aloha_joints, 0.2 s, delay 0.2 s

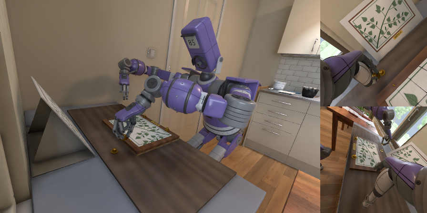R joints 142 79 -96 97 123 -76 -53, 481 -333 130, 0 0 -100, 36 93 0, 96, tips 15 -11 123, 24 105 124, 6 105 125, -10 40 66. L joints 125 35 -83 94 59 -75 57, 641 92 87, 0 0 -100, -100 8 0, 9, tips 14 -34 124, 24 -57 125, 6 -57 124, -10 -42 56. Torso joints 253. Base. Camera 838 597 383, -54 -79 -30, -84 54 11
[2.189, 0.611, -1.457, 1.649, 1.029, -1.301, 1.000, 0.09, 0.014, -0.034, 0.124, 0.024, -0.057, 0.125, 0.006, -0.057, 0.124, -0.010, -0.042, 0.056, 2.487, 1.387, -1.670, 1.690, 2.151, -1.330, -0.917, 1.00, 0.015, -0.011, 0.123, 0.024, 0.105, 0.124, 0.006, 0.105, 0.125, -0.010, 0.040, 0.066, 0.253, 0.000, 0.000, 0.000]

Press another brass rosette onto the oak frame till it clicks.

[2.143, 0.598, -1.474, 1.791, 0.965, -1.350, 1.152, 0.00, 0.018, -0.053, 0.118, 0.021, -0.043, 0.120, 0.006, -0.050, 0.121, -0.010, -0.043, 0.056, 2.485, 1.387, -1.671, 1.691, 2.150, -1.328, -0.918, 1.00, 0.015, -0.011, 0.124, 0.024, 0.105, 0.125, 0.006, 0.105, 0.125, -0.010, 0.040, 0.066, 0.254, 0.000, 0.000, 0.000]
